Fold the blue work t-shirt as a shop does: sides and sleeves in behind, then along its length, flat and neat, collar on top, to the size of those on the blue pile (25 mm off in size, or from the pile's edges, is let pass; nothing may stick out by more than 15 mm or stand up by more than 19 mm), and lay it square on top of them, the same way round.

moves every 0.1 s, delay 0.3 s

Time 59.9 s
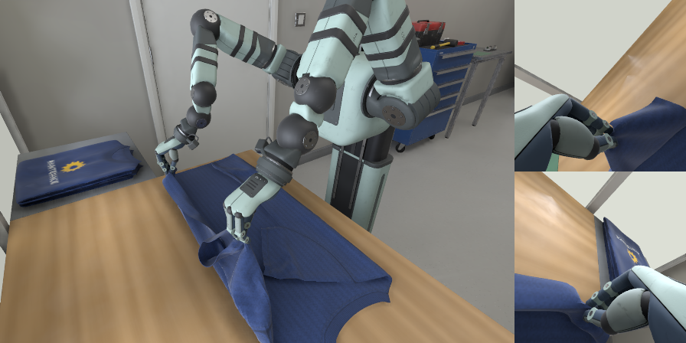C532 R431608438492599494400491497000t512529605i518541605m504541607r490538602e464512483 L494585345491599494578510562000t513468605i518458605m504461606r489462602e547485396

hold
hold
hold
hold
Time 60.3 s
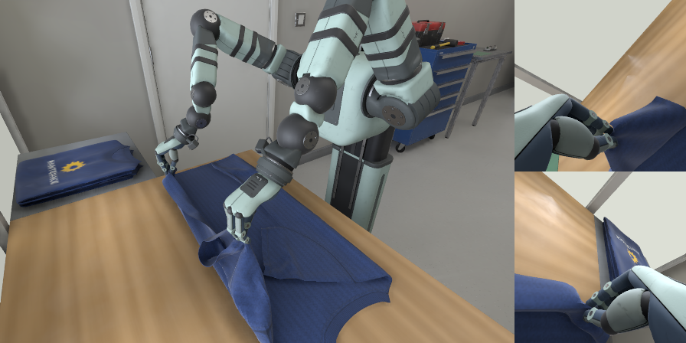C532 R431608438492599494400491497000t512529605i518541605m504541607r490538602e464512483 L494585345491599494578510562000t513468605i518458605m504461606r489462602e547485396

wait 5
R500499500 L500499500 B499500500
R498499499 L498499499 B497500500
R497499498 L497499498 B495500500
R497499497 L497499497 B494500500
R496499496500500501500 L496499496 B493500500
R494500495 L494500495 B492500500
R492500495 L493500495 B490500500
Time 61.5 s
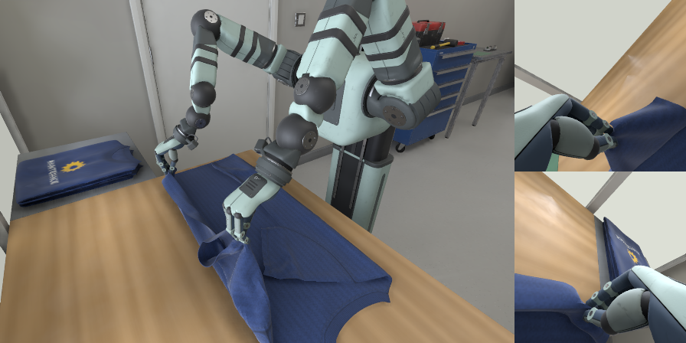C532 R431608438492599494400491497000t512529605i518541605m504541607r490538602e465512484 L493585345491599494578510562000t513468605i518458605m504461606r489462602e547485396

R492499494 L492499494 B489500500
R492499494 L492499494 B488500499
R491499493 L491499493 B487500499
R489499492 L490499493 B486500500
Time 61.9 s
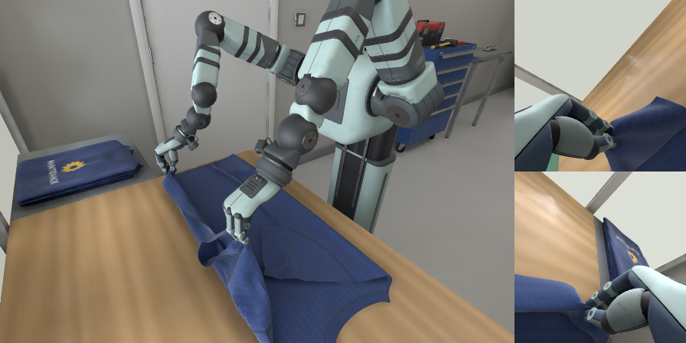C532 R431608437491599494400491497000t512529605i518541605m504541607r490538602e468513484 L493585345491599494578510562000t513468605i518458605m504461606r489462602e549486396

R488499492 L489499492 B485500500
R488499492 L489499492 B484500500
R488499492 L488499492 B484500500
R488499491 L488499491 B484500500
